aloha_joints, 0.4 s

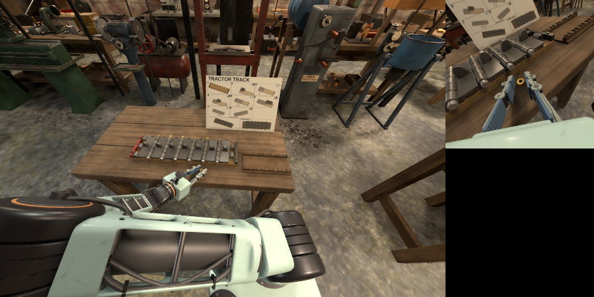R joints -93 56 -29 119 -50 47 156, 380 209 22, 70 -56 -45, -62 -78 0, 26. Torso joints 360. Base. Camera -3 129 641, 64 -5 -77, -8 -100 0
[-1.620, 0.978, -0.505, 2.079, -0.876, 0.828, 2.726, 0.19, 0.360, 0.000, 0.000, 0.000]

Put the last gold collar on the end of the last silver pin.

[-1.620, 0.977, -0.505, 2.079, -0.876, 0.827, 2.726, 0.00, 0.360, 0.000, 0.000, 0.000]
